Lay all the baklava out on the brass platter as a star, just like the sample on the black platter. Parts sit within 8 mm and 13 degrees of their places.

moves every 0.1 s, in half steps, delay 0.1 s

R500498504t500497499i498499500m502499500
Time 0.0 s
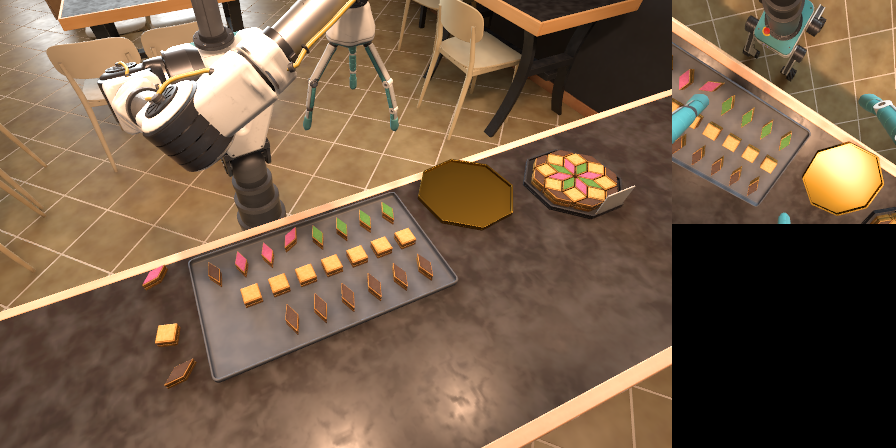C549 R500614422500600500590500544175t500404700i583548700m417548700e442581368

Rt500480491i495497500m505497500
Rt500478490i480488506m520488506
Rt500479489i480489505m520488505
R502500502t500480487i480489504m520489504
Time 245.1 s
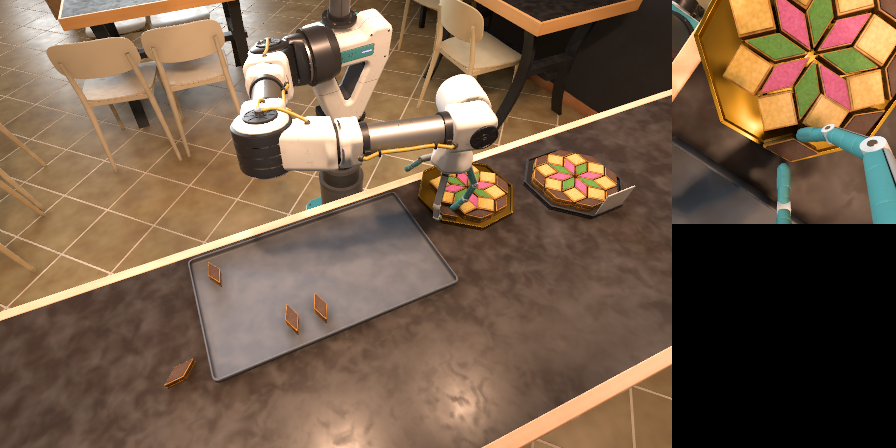C549 R554674409508600504551499414113t500362677i519511700m475514700e463603386

R492490501517502469500
R495494510512500479500
R505496516
R512498519
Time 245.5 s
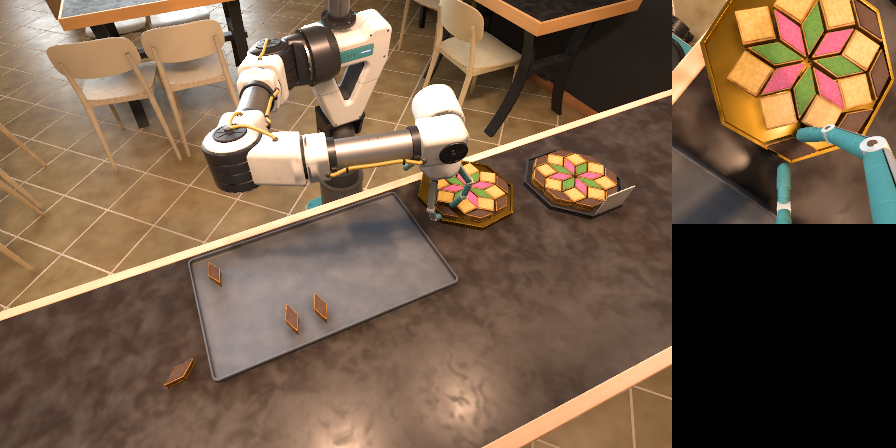C549 R553673410523597512551499414113t500362677i519511700m475514700e451609385

R519498516
R521498514
R517498511
R513498511
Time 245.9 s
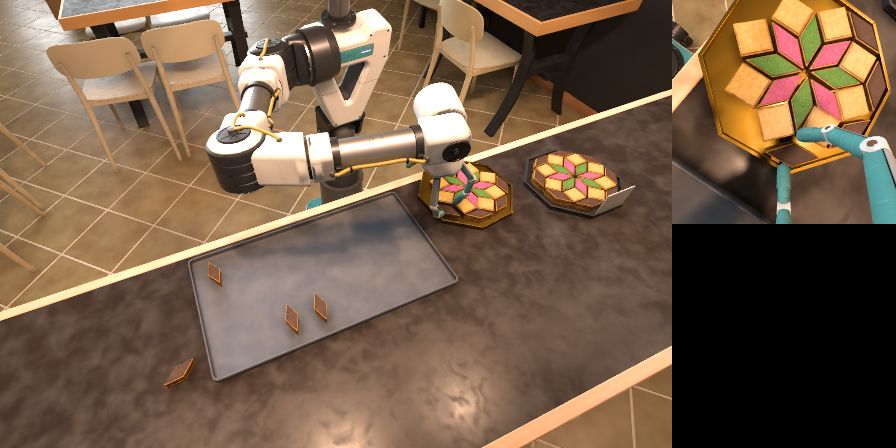C549 R556673412524596513551499414113t500362677i518511700m475514700e452609385

Ri501500500
Ri502500500
hold
R502498502i500500499
Ri499500500
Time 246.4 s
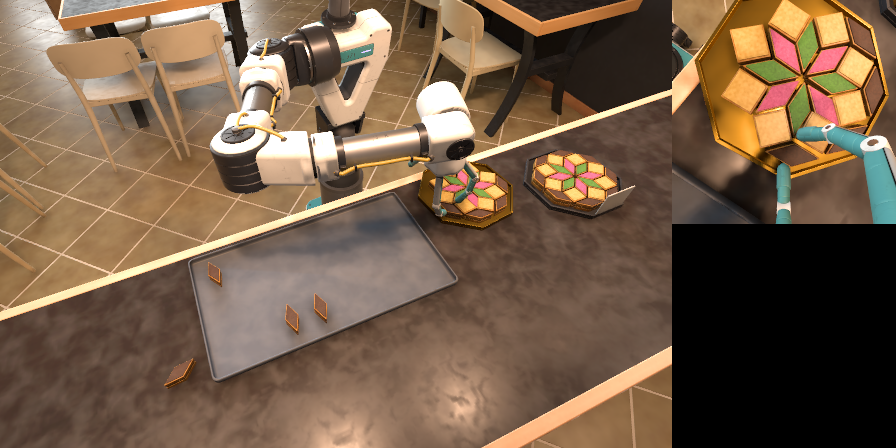C549 R557673413524596513551499414114t500362677i520511700m475514700e454609385

hold
hold
R498474502
R494452499500502500500e488476503
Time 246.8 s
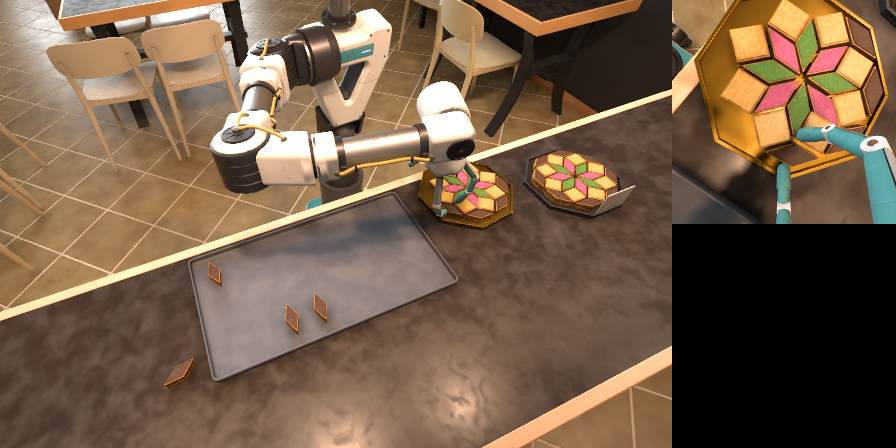C549 R557673413524596513551499414113t500362677i519511700m475514700e454609385

R481440486500504500500
R464446473498508502500
R440462453497512506500
R419472435497516508500
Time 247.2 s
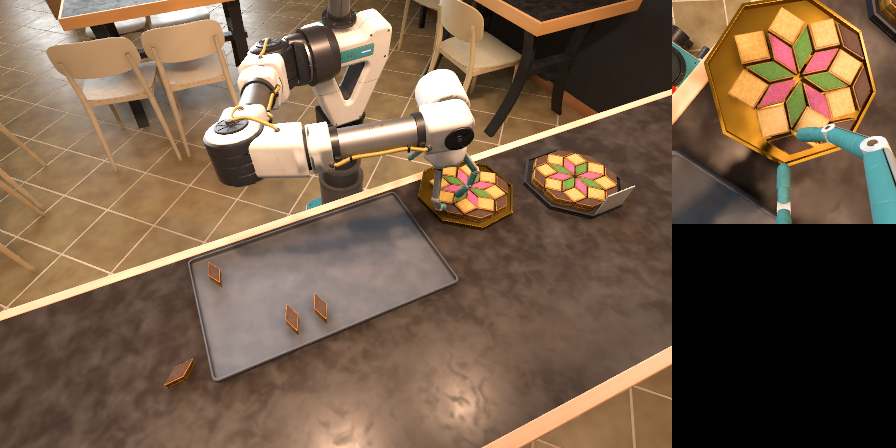C549 R555666411524596512549499413113t500362677i519511700m475514700e451605385

R400484419497522510500
R388490406495524510500e392500517
R380494399495526510500e390500523
R376496397495526512500e391500527
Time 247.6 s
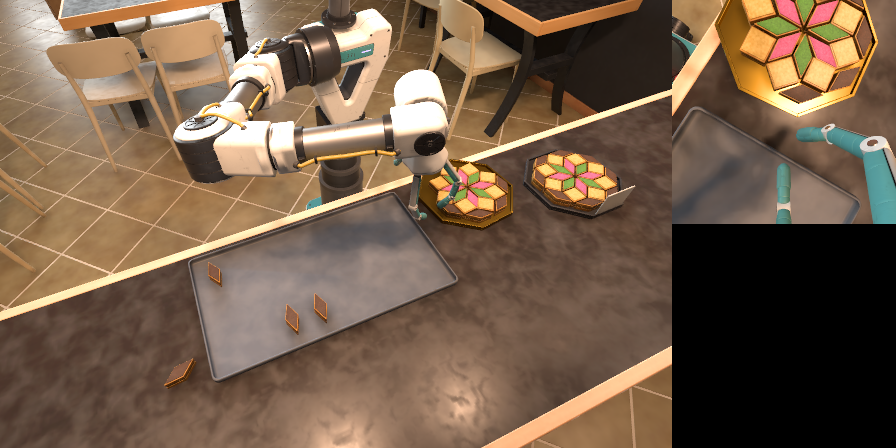C549 R541663399521597509540499408113t500362677i519511700m475514700e437604387

R376498397497528512500e403504528
R376498397497528512500e413506529
R376498397497528512500e421506529
R374496397497526512500
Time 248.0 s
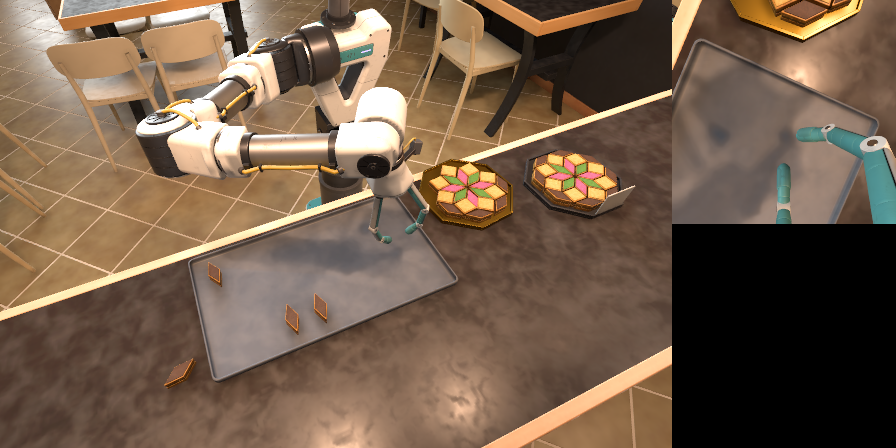C549 R521663382517598504526499404113t500362677i519511700m475514700e421605391

R374496397497526514500
R376500397499526514500
R384508402499526512500
R393518411499524512500
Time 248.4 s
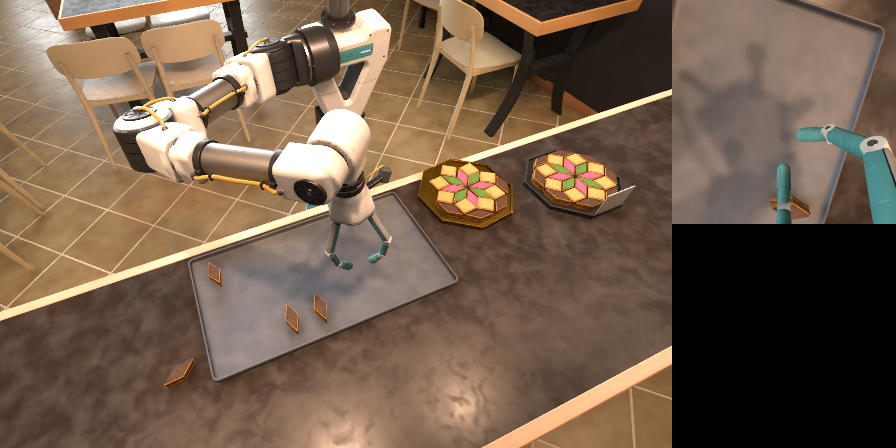C549 R500662365511599501512500401113t500362677i519511700m475514700e410606396

R412530426499520510500
R432536444499514508500e477510512
R461528467
R481514484498504502500
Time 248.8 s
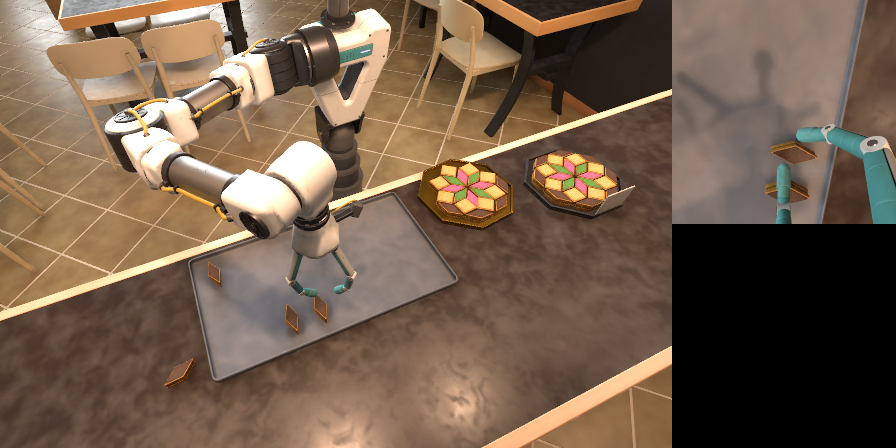C549 R484667353506600501501501400113t500362677i519511700m475514700e405608399

R494502497498502502500
hold
hold
hold
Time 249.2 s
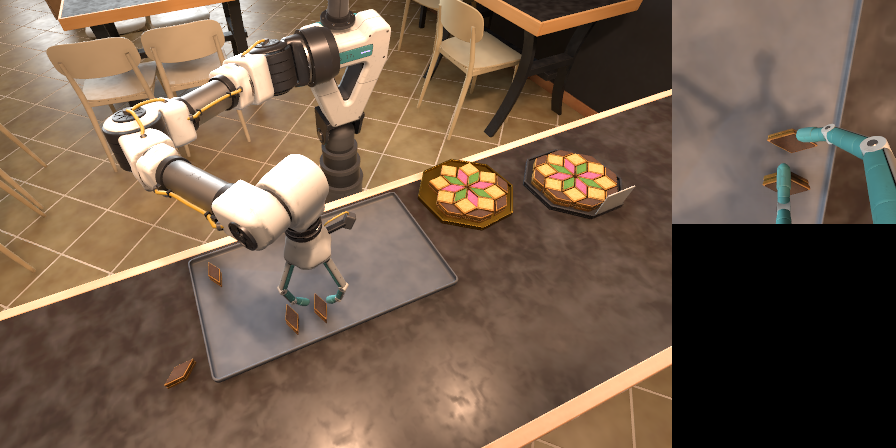C549 R482669350505600500499500400113t500362677i519511700m475514700e404608399

Ri502501500m503499500
hold
Rm503498500
hold
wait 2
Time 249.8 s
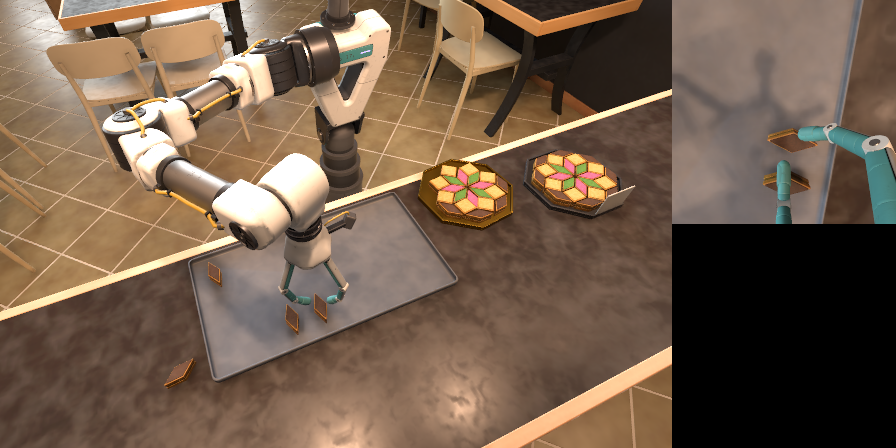C549 R482669350505600500499500400112t500362677i521512700m479512700e404608399

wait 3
R502514502
R504528500
R502536500
R502532500
R502518502
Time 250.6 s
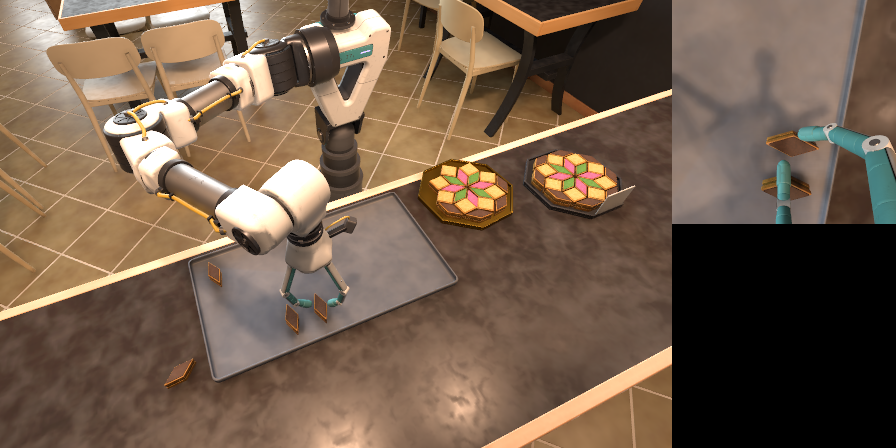C549 R482672350505600500499500400112t500362677i521512700m479512700e404609399

R502508504
hold
hold
hold
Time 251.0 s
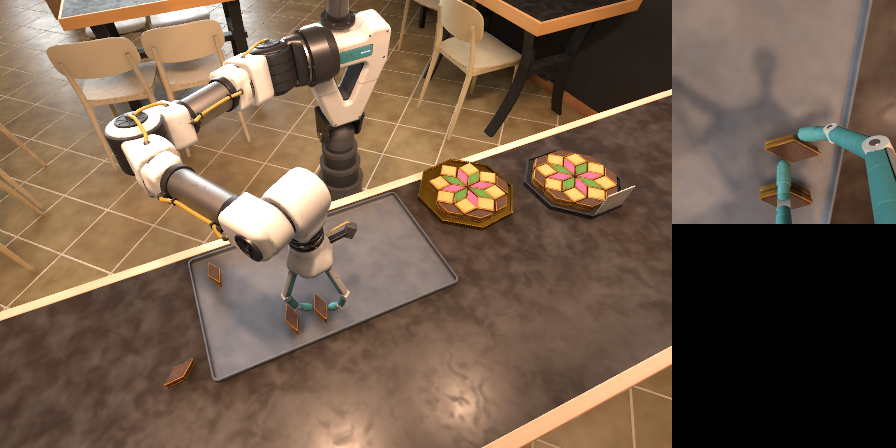C549 R482675350505600500499500400112t500362677i521512700m479512700e404610399

Ri498499501m502499501
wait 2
Ri498499501m502499501
hold
Ri498499500m502499500
Ri497498500m503499500
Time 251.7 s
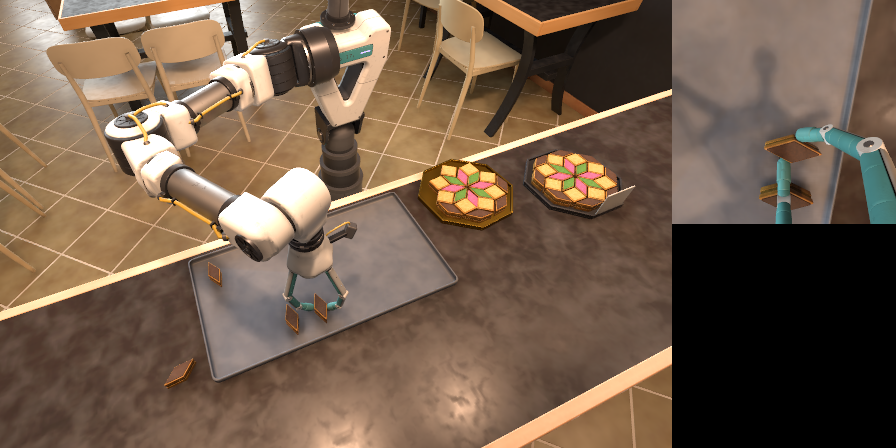C549 R482675350505600500499500400107t500362677i518510701m481510701e404610399

hold
Ri497498500m503499500
Ri496498499m504499500
hold
Ri496499499m503499499
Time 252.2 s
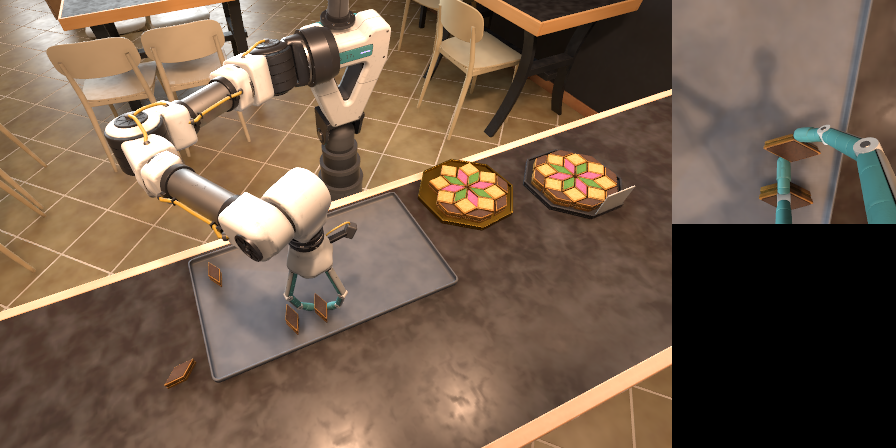C549 R482675350505600500499500400106t500362677i517509702m482510702e404610399

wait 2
R500474502
R503450506
R514434519
R531434539500502500500
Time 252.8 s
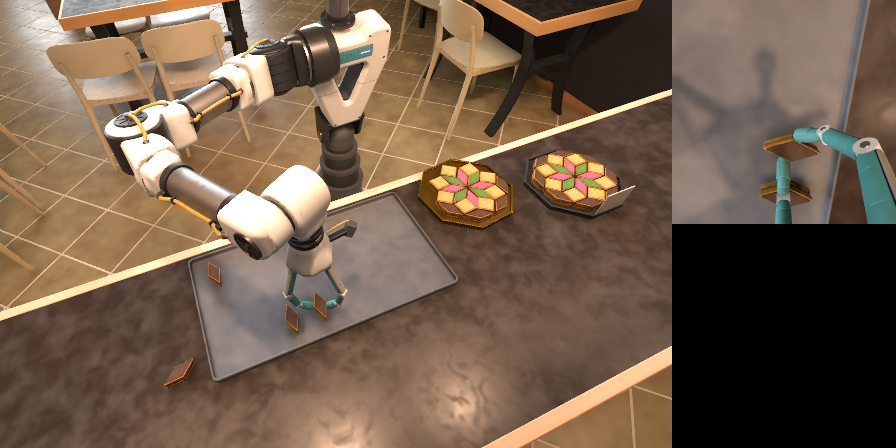C549 R482673350505600500499500400105t500362677i517509702m483509702e404609399

R553446565500506500500
R571462588500508500500
R589476612500512500500e529484486
R600486627500514500500e542480481
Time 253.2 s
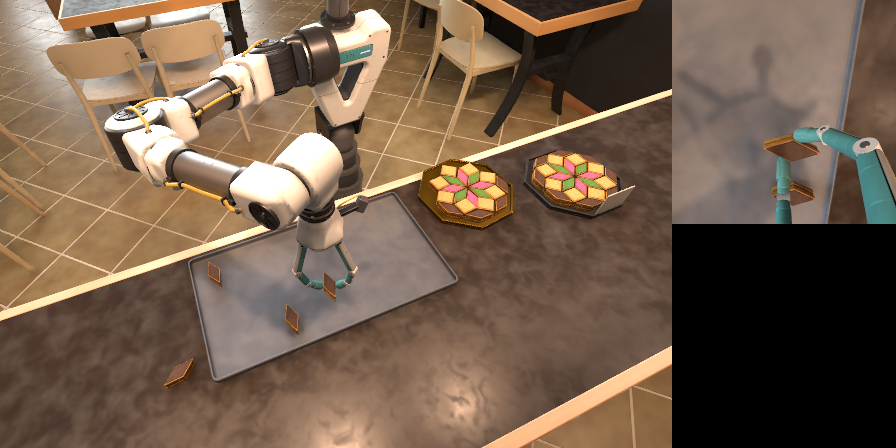C549 R488664357505600500496500400105t500362677i517509702m483509702e407606398

R607492636500514500500e554480477
R611498638500514500500e571480472
R611498638500514500500e579480471
R611498638502514500500e589474471
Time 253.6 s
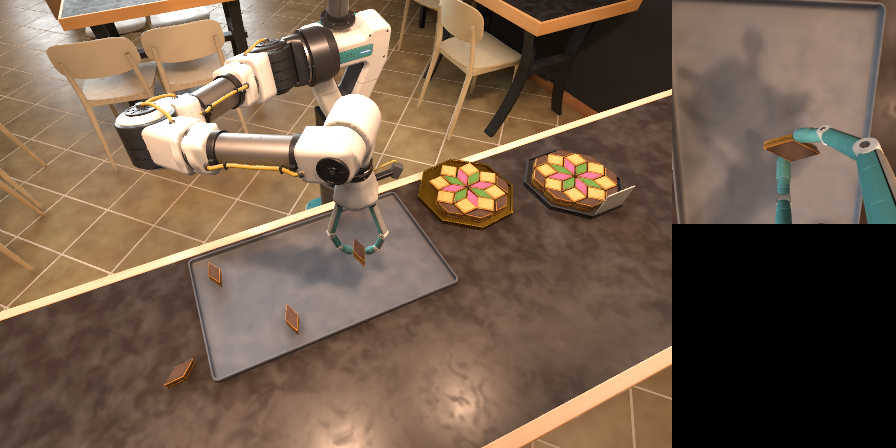C549 R505663377505600499489499401105t500362677i517509702m483509702e415603394

R611498638502514500500
R611498638502514498500
R611498640500514498500
R609500638500514498500
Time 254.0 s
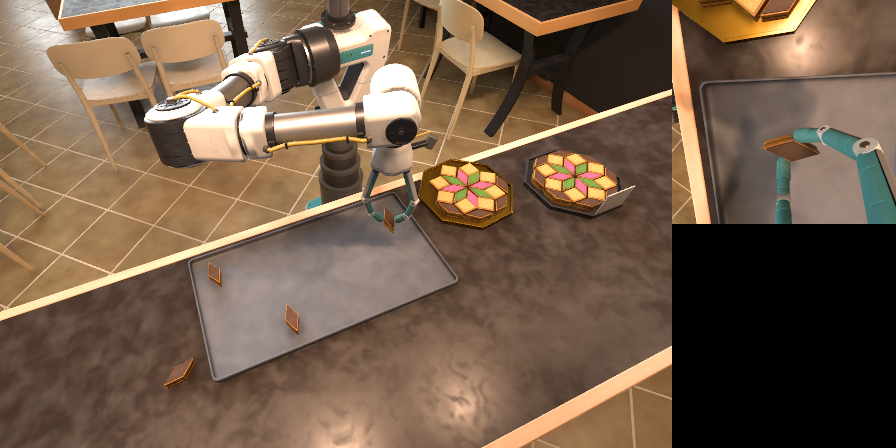C549 R522663398504600499481499402105t500362677i517509702m483509701e432598389

R601508631500514500500e631478493
R594516620502512500500e626482501
R576526599502510500500e604488505
R560530577500508498500e582500505
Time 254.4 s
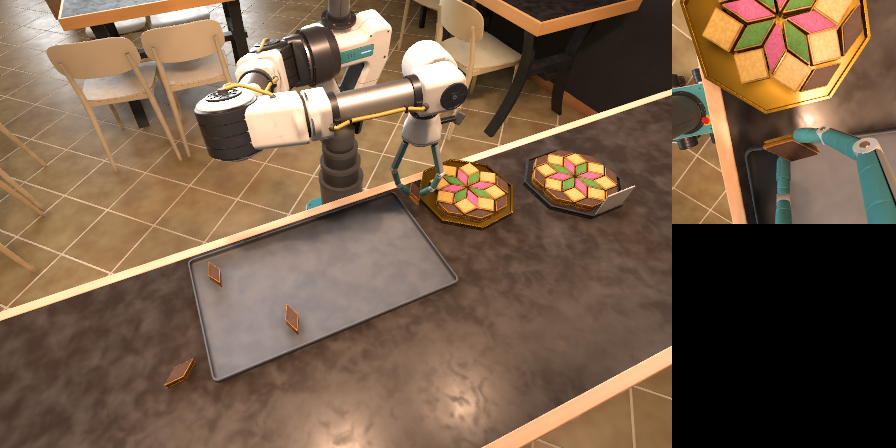C549 R539664418504600498474499404105t500362677i517509702m483509701e454594388

R536524549
R518514526
hold
hold
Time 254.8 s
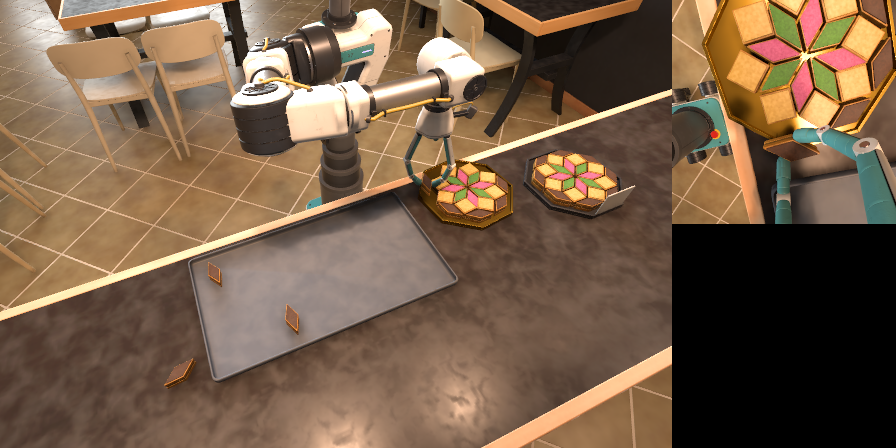C549 R547668428504600498470499405105t500362677i517509702m483509701e465593388

hold
hold
R506500501502500500500
R510504497502502500500
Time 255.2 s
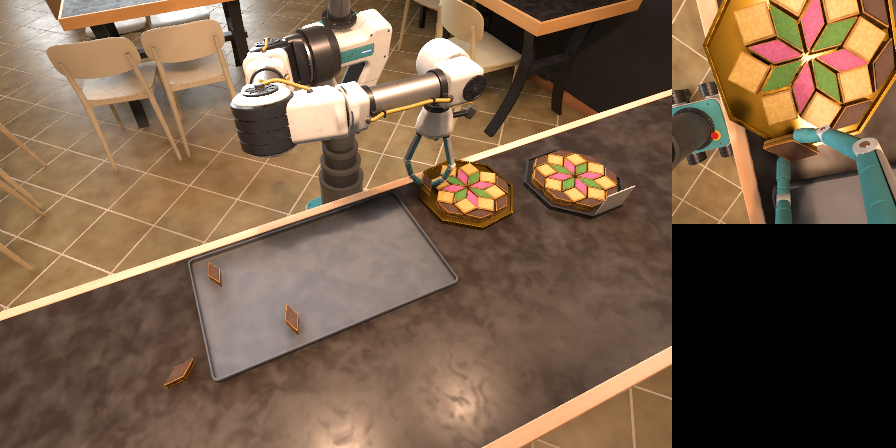C549 R547668428505600498470500404105t500362677i517509702m483509701e465593388

R510514497
R508524499
R504528502
R500526504
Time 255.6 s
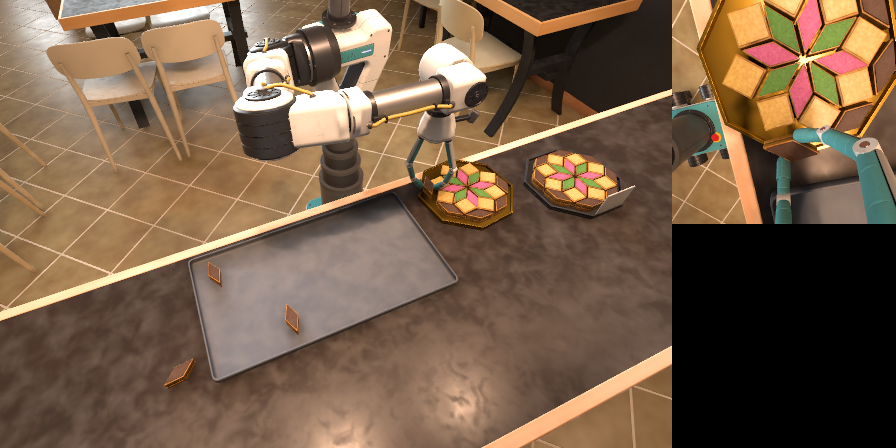C549 R548671427505600499469500405105t500362677i517509702m483509701e466595388

R498522504
R498516504
hold
hold
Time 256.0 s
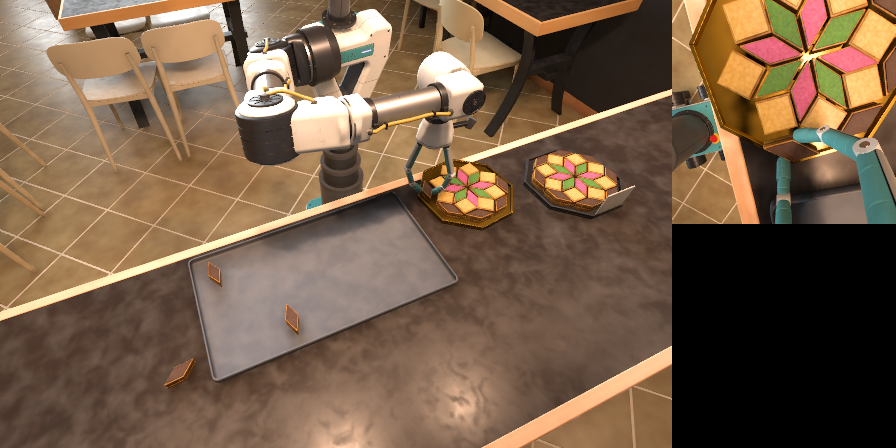C549 R548674427505600499470500405105t500362677i517509702m483509701e466597387

hold
Ri501502500m498501500
Rm496502501
Ri500503499
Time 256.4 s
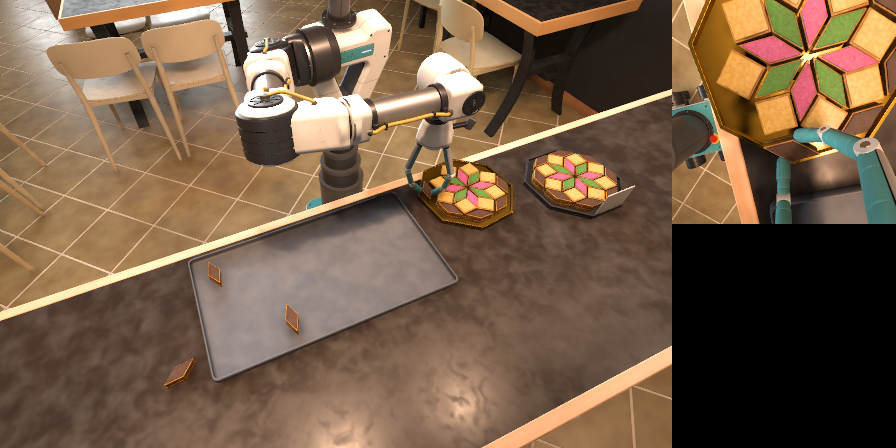C549 R548674427505600499470500405106t500362677i517510702m482510701e466597387

Ri501502499m496503501
R500500502m496503501
Ri501499499m496503501
Ri500498499m496503501
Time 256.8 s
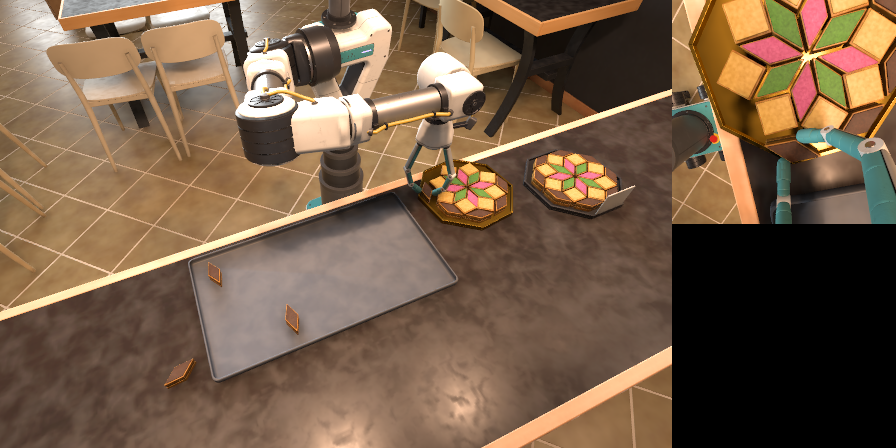C549 R548674428505600499470500405109t500362677i518512701m480511702e466597387

Ri499498499
Rm496502501
Rm495502501
hold
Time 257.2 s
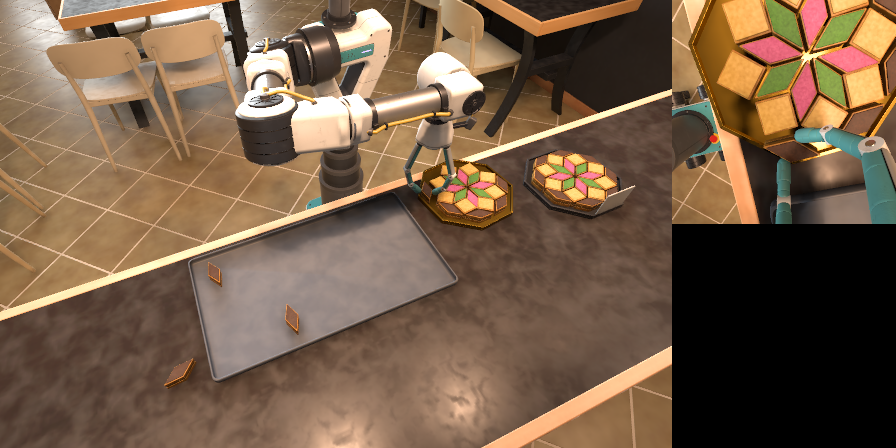C549 R548674427505600499470500405108t500362677i518510700m480511702e466597387

hold
R498496504497500492500m495502501
R496492504495500484500
R494488505492500475500
R496486506492500473500m497502500
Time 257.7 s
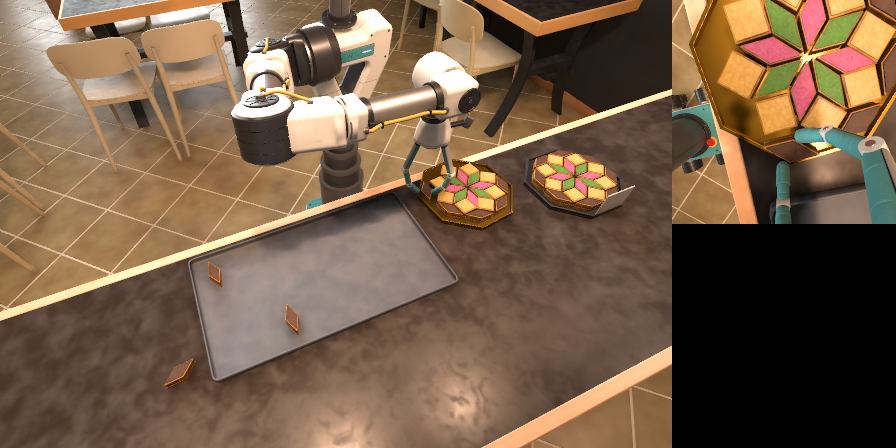C549 R548674428509600497470500405111t500362677i518510700m475513702e464597387

R515490511494500479500
R535494513497500488500
R543498512m499501499
R538498505m499502499
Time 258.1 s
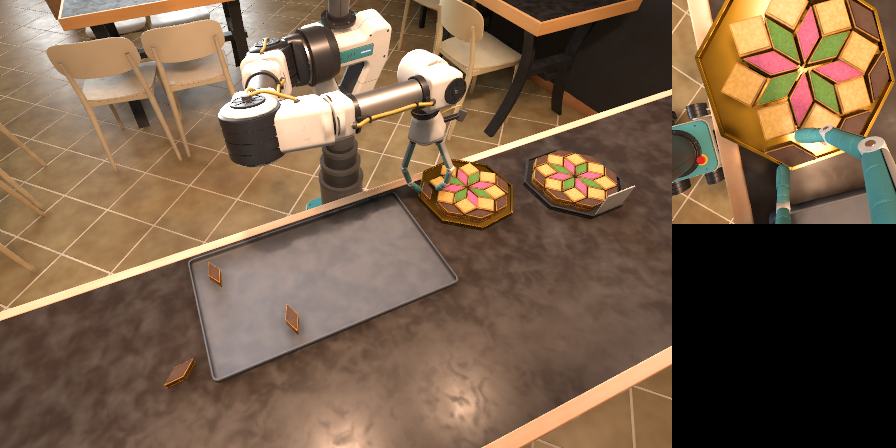C549 R551673428520598494470501405113t500362677i518510700m473515702e460597387

R528498500
R520498498m499501499e508500501
R514498499m498501499e502498500
R510498501
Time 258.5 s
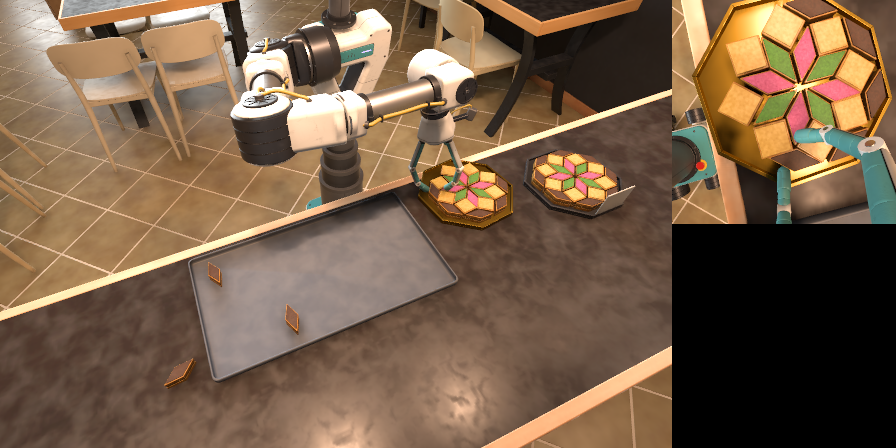C549 R555673428520598494470501405114t500362677i517510699m471517701e465597387

Rm498501500
R504498502m497502500
hold
Rm497502500
hold
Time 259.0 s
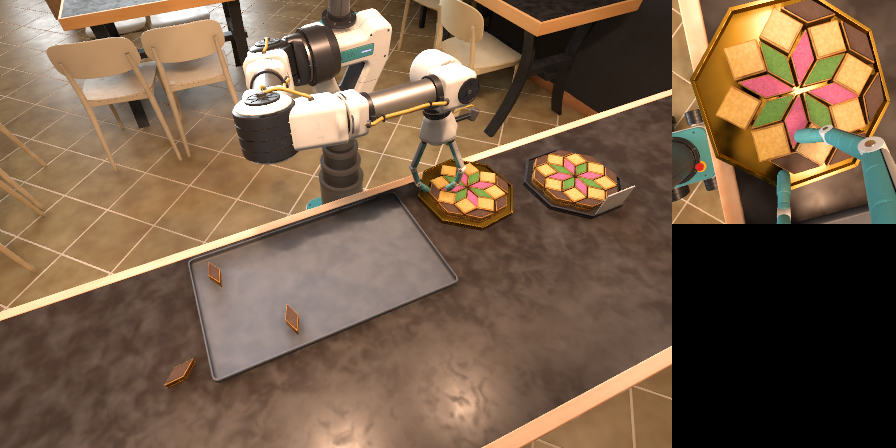C549 R556672428520598494470501405118t500362677i517510699m467519701e465596388

Rm498501500
R500486504m498501499
R498462504
R488446495m498501499
R474446480500498502500m497502500
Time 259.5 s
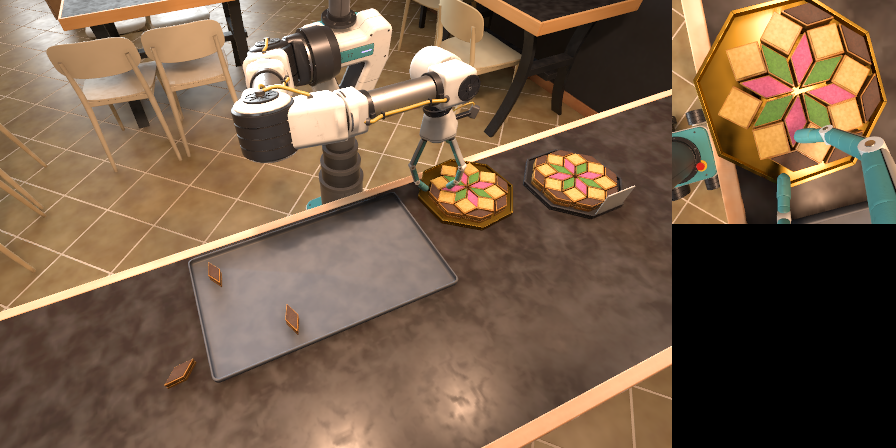C549 R556670428521598494470501405120t500362677i517510699m464521700e465596388

R450458456500496502500m497502500
R428470432502492504500m497502500
R405480410501490506500e368520497
R389488392501488506500e353526506
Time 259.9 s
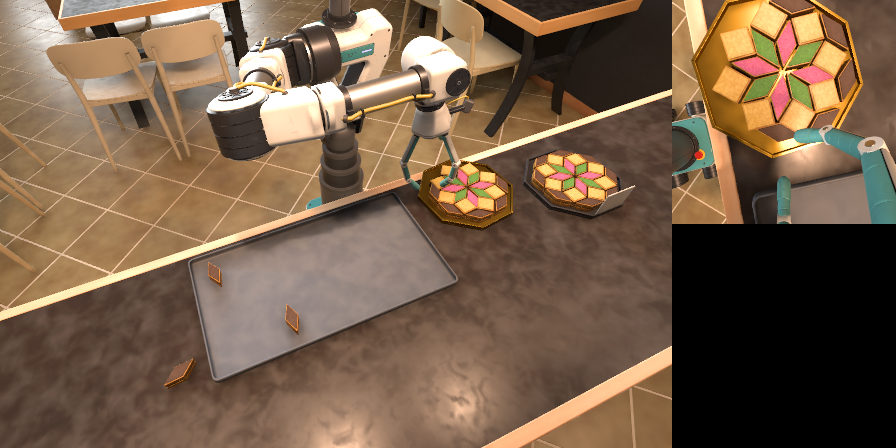C549 R548663421520598495472501404122t500362677i517510699m461523700e456594387

R380494379501488508500
R374498377501488508500
R372500375499488508500
R372500375499488508500
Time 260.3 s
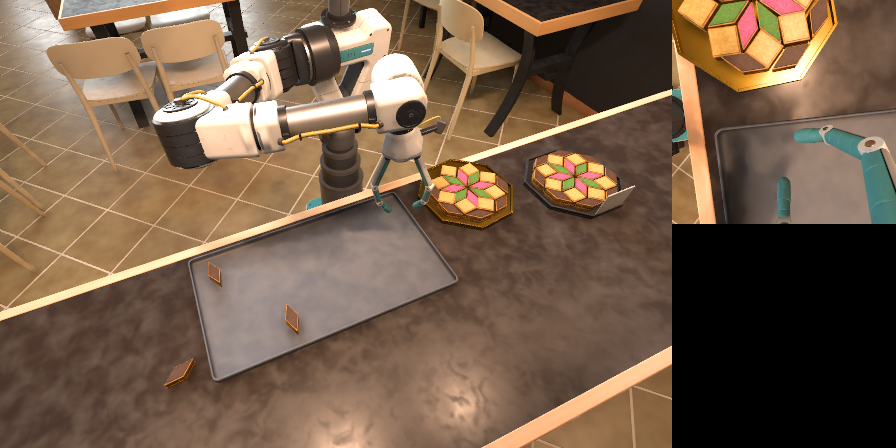C549 R529662402517599498479501402123t500362677i517510699m460523700e433599389

R372498375499488508500e384530538
R372498375499488508500e400524540
R372496375499488508500e410518541
R372496375499488508500
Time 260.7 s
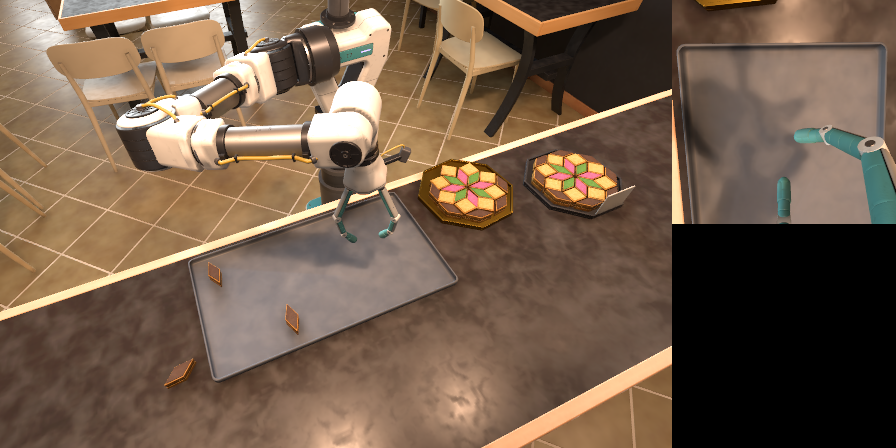C549 R508663382513599499485501401123t500362677i517510699m460523700e414604395

R370496375499488508500
R372498375499488510500
R376504379499488510500
R383512388499488508500
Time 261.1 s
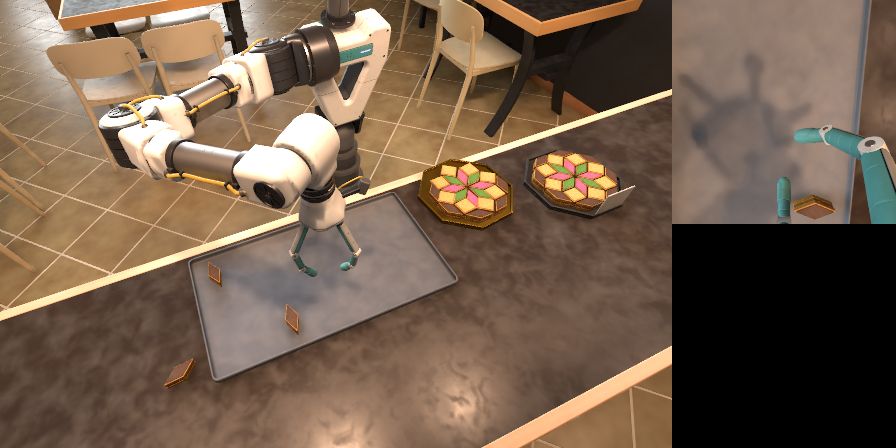C549 R487663362509600500492501400123t500362677i517510699m460523700e403607400

R400524403497490508500e479512512
R418534423497492506500e485510509
R444534447
R468522471
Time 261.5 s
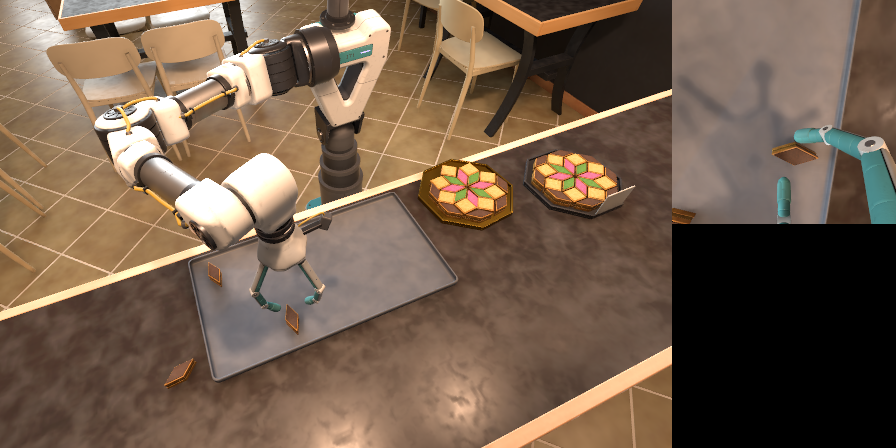C549 R471667347506600501497501400123t500362677i517510699m460523700e399609403

R487510491498498502500
hold
hold
R502496502
